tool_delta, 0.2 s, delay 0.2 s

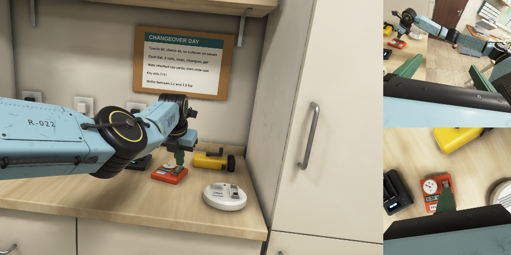R -4 330 810, 15 91 40, 94 -1 -34, 0. L -482 47 610, 89 31 -33, -29 -17 -94, 110. Camera 390, 3 26 97, 100 -10 0

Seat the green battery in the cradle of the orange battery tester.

R494499512
